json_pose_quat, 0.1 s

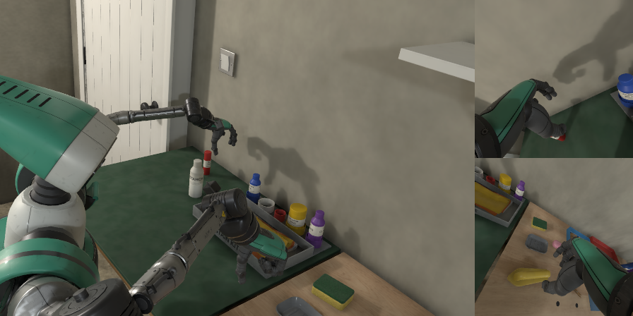R 460 -149 220, 0 0 -100, 98 19 0, 38, tips 15 10 124, 15 83 125, 6 43 75, -10 40 66, -21 39 59. L 559 596 150, 20 14 -97, -82 -51 -24, 63, tips 15 -8 124, 24 -86 125, 7 -86 126, -10 -41 66, -22 -39 59. Base. Camera 170 -845 850, 26 86 -44, 96 -24 11
{"right": {"position": [0.460, -0.149, 0.220], "rotation": [0.001, -0.638, -0.770, 0.001], "gripper": 0.038, "thumb": [0.015, 0.010, 0.124], "index": [0.015, 0.083, 0.125], "middle": [0.006, 0.043, 0.075], "ring": [-0.010, 0.040, 0.066], "little": [-0.021, 0.039, 0.059]}, "left": {"position": [0.559, 0.596, 0.150], "rotation": [0.107, -0.868, 0.481, -0.053], "gripper": 0.063, "thumb": [0.015, -0.008, 0.124], "index": [0.024, -0.086, 0.125], "middle": [0.007, -0.086, 0.126], "ring": [-0.010, -0.041, 0.066], "little": [-0.022, -0.039, 0.059]}, "base": [0.000, 0.000, 0.000]}

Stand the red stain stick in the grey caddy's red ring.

{"right": {"gripper": 0.037, "thumb": [0.015, 0.011, 0.124], "little": [-0.021, 0.039, 0.060]}, "left": {"position": [0.535, 0.641, 0.138], "rotation": [0.112, -0.896, 0.427, -0.053], "index": [0.024, -0.087, 0.125], "ring": [-0.010, -0.040, 0.066], "little": [-0.021, -0.039, 0.059]}}
